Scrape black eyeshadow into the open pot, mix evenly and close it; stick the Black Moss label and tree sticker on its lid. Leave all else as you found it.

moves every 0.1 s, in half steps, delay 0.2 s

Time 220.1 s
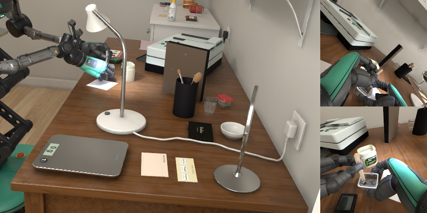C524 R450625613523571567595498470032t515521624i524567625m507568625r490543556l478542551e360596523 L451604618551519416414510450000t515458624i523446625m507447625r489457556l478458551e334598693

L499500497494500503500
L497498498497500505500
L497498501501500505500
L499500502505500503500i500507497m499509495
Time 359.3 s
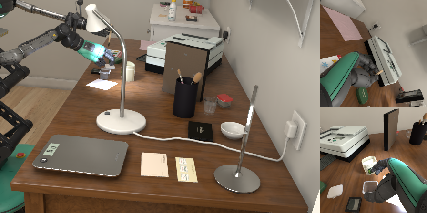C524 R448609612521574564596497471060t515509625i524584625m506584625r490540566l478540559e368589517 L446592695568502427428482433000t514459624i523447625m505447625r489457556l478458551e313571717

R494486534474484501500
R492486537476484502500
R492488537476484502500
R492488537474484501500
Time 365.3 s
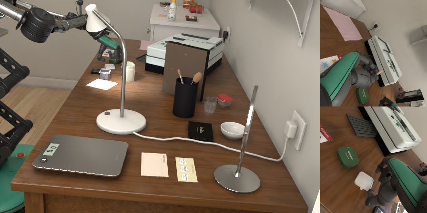C524 R452624649500600499598500522031t516515608i516579608m506544574r490541566l478539560e398567564 L446592695568502427428482433000t514458624i523446625m507446625r489457556l478458551e313571717

R500520500
R499512502
R500510500
R498510499
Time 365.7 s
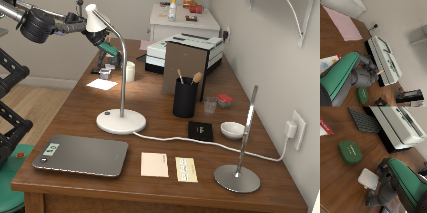C524 R453630649500600500598500522031t516515608i516579608m506544574r490541566l478539560e397567565 L446592695568502427428482433000t514458624i523446625m507446625r489457556l478458551e313571717

R499510497
hold
hold
hold
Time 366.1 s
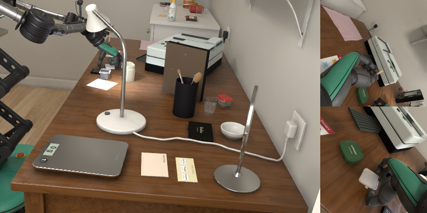C524 R452631649500600501598500522031t515516607i516579608m506544574r490541566l478539560e397568565 L446592695568502427428483433000t514458624i523446625m507446625r489457556l478458551e313571717

R501504498t501502500i500497500
R501500498t501504499i500495500 Lt503484493
R501498498
Rt501506500i501495500
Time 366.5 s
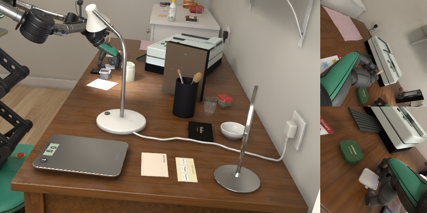C524 R452631649500600500598500522031t515516607i516578608m506544574r490541566l478539560e397568565 L446592695568502427428482433000t514458624i523446625m507446625r489457556l478458551e313571717

Ri501495500
Rt500499500i500499500
Rt500501499i500497499m500500499r500500498l501500498
Rt500503498i501496498m500500497r500500497
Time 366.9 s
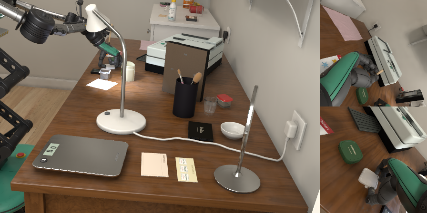C524 R453630649500600500598500522024t516520607i517574608m506544574r490541566l478539560e397568565 L446592695568502427428482433000t515458624i523447625m507446624r489457556l478458551e313571717

Rt500504499l501500497
Rt500504499m500500497r500500497
Rm500500497r500500497l500500498
Rm500500497r500500497l500500498
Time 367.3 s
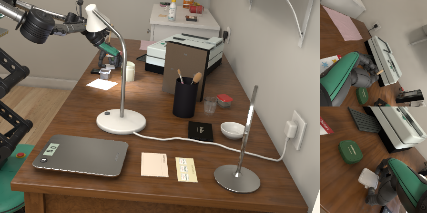C524 R453631649500600500598500522024t516520607i517573608m506544571r490540563l479539557e397568565 L446592695568502427428482433000t515458624i523447625m507446624r489457556l478458551e313571717

Rm500500497r500500497l500500498
hold
Rm500500497r500501498l500501498
hold
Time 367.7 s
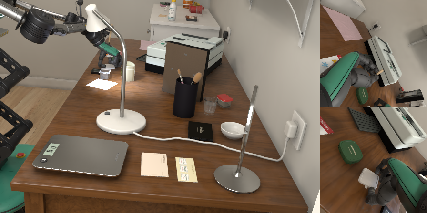C524 R452631649500600500598500522024t516520607i517573608m506544567r490540560l479539555e397568565 L446592695568502427428482433000t515458624i523447625m507446624r489457556l478458551e313571717

hold
R500494500m500501499r499501499l500501499
R500486500
R500476500
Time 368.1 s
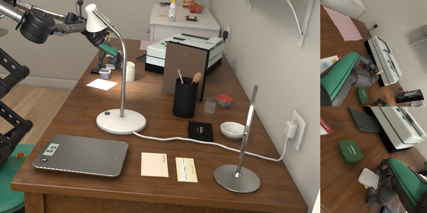C524 R452630649500600500598500522024t516520607i517573608m506544565r490541558l479540553e397568565 L446592695568502427428482433000t515458624i523447625m507446624r489457556l478458551e313571717

R500468500
R498464499
R498462499
R501458498
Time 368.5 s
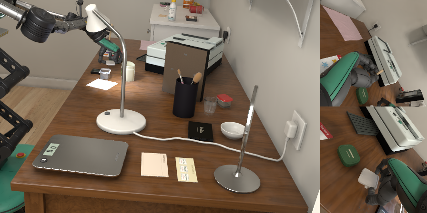C524 R453625649500600500598500522024t516520607i517573608m506545564r490542558l478541552e398566564 L446592695568502427428482433000t515458624i523447625m507446624r489457556l478458551e313571717

R500456500e512478495
R500470500
R498488499
hold
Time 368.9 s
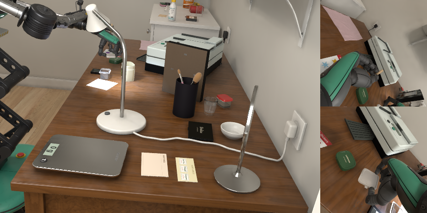C524 R453617649500600500598500522024t516520607i517573608m506545564r490542558l478541552e400563562 L446592695568502427428482433000t515458624i523447625m507446624r489457556l478458551e313571717

hold
hold
hold
hold
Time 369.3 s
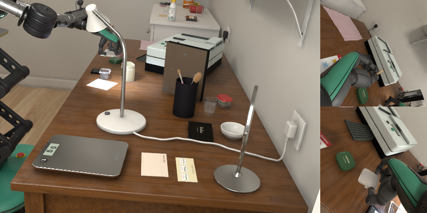C524 R452615649500600500598500522024t516520607i517573608m506545564r490542558l478541552e401562562 L446592695568502427428482433000t515458624i523447625m507446624r489457556l478458551e313571717

hold
R493492457e509492452
R486488416e512494407
R487490402500504500500e504500401
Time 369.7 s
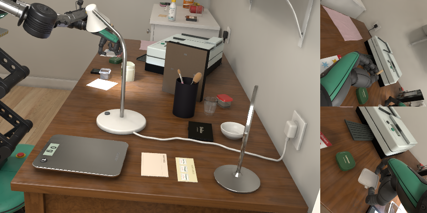C524 R452615648500600500598500522024t516520607i517573608m506545564r490542558l478541552e401562562 L446592695568502427428482433000t515458624i523447625m507446624r489457556l478458551e313571717

R490494409500510500500e497504417
R493498427502520501500e492504442
R497504441501530503500
R500506447501534503500
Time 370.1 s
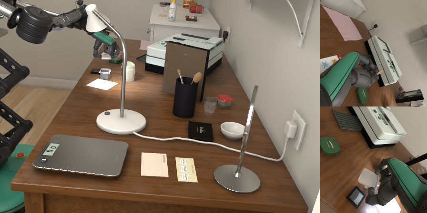C524 R450613630501600501598499518024t516520607i517573608m506545564r490542558l478541552e402562543 L446592695568502427428483433000t515458624i523447625m507446624r489457556l478458551e313571717

R502508448501534503500
R502508448502534501500
R502508453502532501500
R501504470502520501500
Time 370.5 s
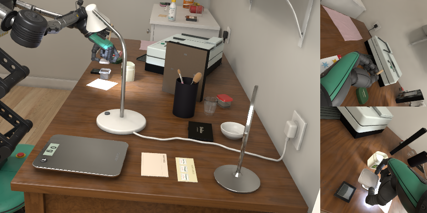C524 R449615617500600502600500491024t516520607i517573608m506545564r490542558l478541552e399564536 L446592695568502426428482433000t515458624i523447625m507446624r489457556l478458551e313571717

hold
hold
R500500500t501504499i499496499
hold
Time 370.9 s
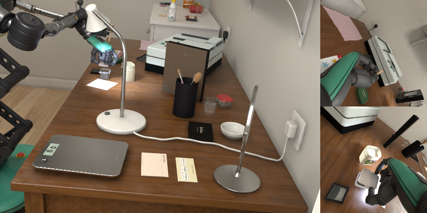C524 R450616612500600504598501479024t516520607i517573608m506545564r490542558l478541552e398566534 L446592695568502427428482433000t515458624i523447625m507446624r489457556l478458551e313571717

hold
hold
hold
hold
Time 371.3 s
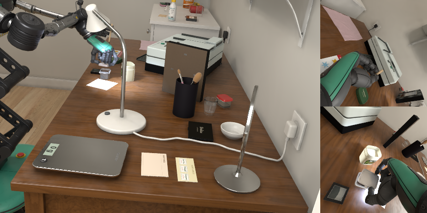C524 R450616612500600503598501479024t517520607i516573608m506545564r490542558l478541552e398566534 L446592695568502427428482433000t515458624i523447625m507446624r489457556l478458551e313571717

hold
hold
hold
hold
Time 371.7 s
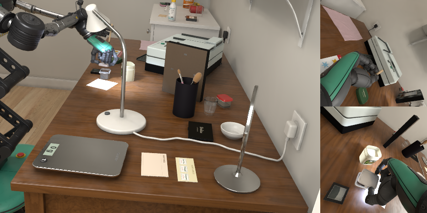C524 R450616612500600503598501480024t517520607i516573608m506545564r490542558l478541552e398566534 L446592695568502427428482433000t515458624i523447625m507446624r489457556l478458551e313571717

hold
hold
R501506498500484500500
R504516498500472500500e498492476
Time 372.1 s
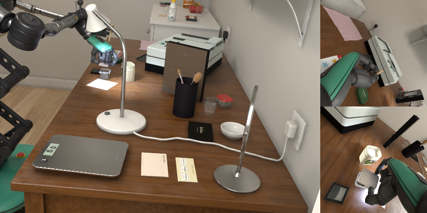C524 R450616612500600503598501480024t517520607i516573608m506545564r490542558l478541552e398566534 L446592695568502427428482433000t515458624i523447625m507446624r489457556l478458551e313571717

R505522496500478500500
R504520498
R500514500500498500500
hold
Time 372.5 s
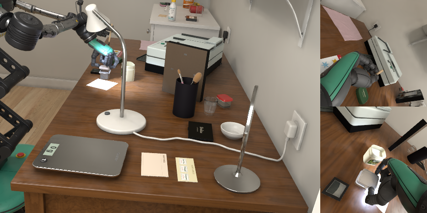C524 R450619611499600503600501494024t517520607i516573608m506545564r490542558l478541552e397565530 L446592695568502427428482433000t515458624i523447625m507446624r489457556l478458551e313571717

hold
hold
hold
hold
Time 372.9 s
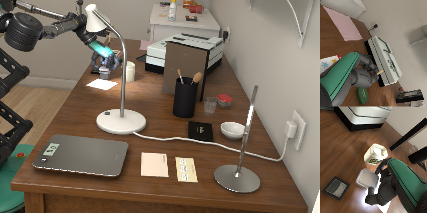C524 R450621611499600503600501494024t517520607i516573608m506545564r490542558l478541552e397565530 L446592695568502427428482433000t515458624i523447625m507446624r489457556l478458551e313571717

hold
hold
hold
Lt502484494m499507497
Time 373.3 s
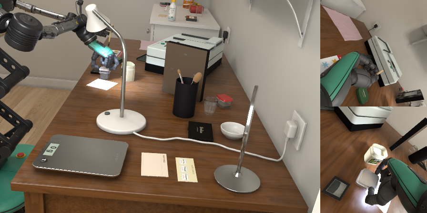C524 R450621611499600503600501494024t517520607i516573608m506545564r490542558l478541552e397565530 L446592695568502427428482433000t515458624i523447625m507446624r489457556l478458551e313571717

hold
hold
R500500500505498499500
R501502498510496499500
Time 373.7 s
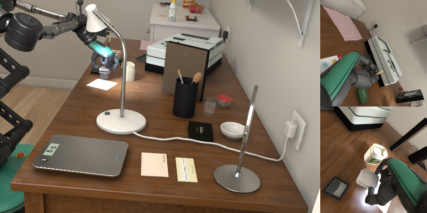C524 R450621611499600503600501494024t517520607i516573608m506545564r490542558l478541552e397565530 L446592695568502427428482433000t515459624i523447625m506446625r489457556l478458551e313571717

R501502498513494498500
R499502497513496498500
R498504499508498498500
R501506498t499504498i501496499
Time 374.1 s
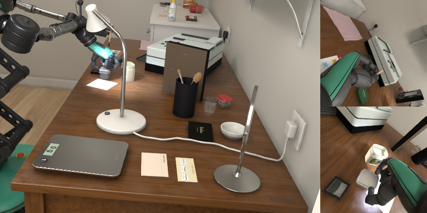C524 R450621611500599510600500497024t517520607i516573608m506545564r490542558l478541552e396566527 L446592695568502427428482433000t515459624i523447625m506446625r489457556l478458551e313571717

R502506501
R500506500
hold
hold
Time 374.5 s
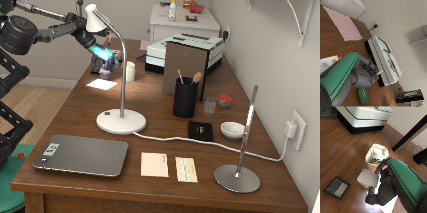C524 R450622611501599513600499498024t517520606i517574608m506545564r490542558l478541552e394567526 L446592695568502427428482433000t515459624i523447625m506446625r489457556l478458551e313571717

hold
hold
hold
hold
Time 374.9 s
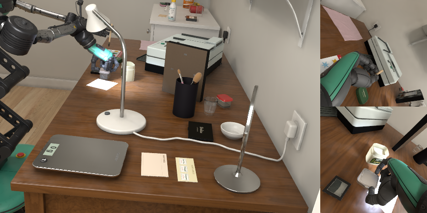C524 R450623611501599513600499498024t517521606i517574608m506545564r490542558l478541552e394567526 L446592695568502427428482433000t515459624i523447625m506446625r489457556l478458551e313571717

hold
hold
hold
hold
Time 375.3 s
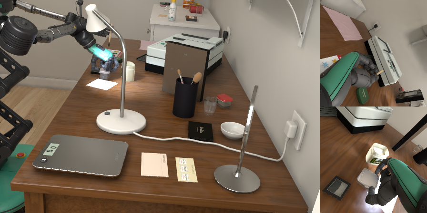C524 R450623611501599513600499498024t517521606i517574608m506545564r490542558l478541552e394567526 L446592695568502427428482433000t515459624i523447625m506446625r489457556l478458551e313571717

hold
hold
hold
hold
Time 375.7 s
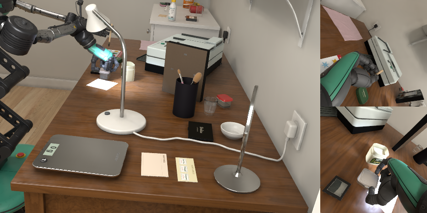C524 R450623611501599513600499498024t517521606i517574608m506545564r490542558l478541552e394567526 L446592695568502427428482433000t515459624i523447625m506446625r489457556l478458551e313571717

hold
hold
hold
hold
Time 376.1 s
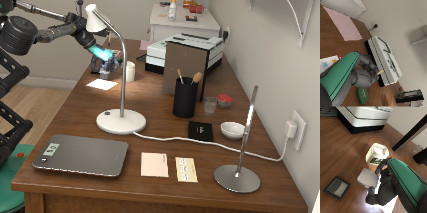C524 R450623611501599513600499498024t517521606i517574608m506545564r490542558l478541552e394567526 L446592695568502427428482433000t515459624i523447625m506446625r489457556l478458551e313571717

hold
hold
hold
Rt499502500
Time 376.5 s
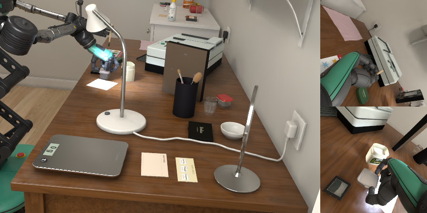C524 R450623611501599513600499498024t517521606i517574608m506545564r490542558l478541552e394567526 L446592695568502427428482433000t515459624i523447625m506446625r489457556l478458551e313571717

hold
hold
hold
hold
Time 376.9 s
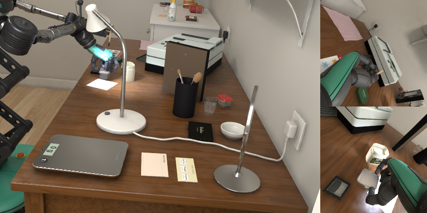C524 R450623611501599513600499498024t516520606i517574608m506545564r490542558l478541552e394567526 L446592695568502427428482433000t515459624i523447625m506446625r489457556l478458551e313571717

hold
hold
hold
hold
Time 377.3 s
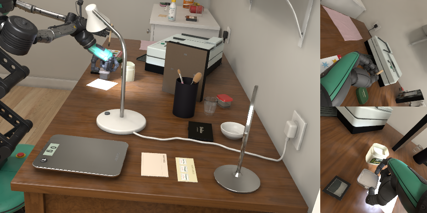C524 R450623611501599513600499498024t516520607i517574608m506545564r490542558l478541552e394567526 L446592695568502427428482433000t515459624i523447625m506446625r489457556l478458551e313571717

Rt501503499i500495499
hold
R500498500
R500496500
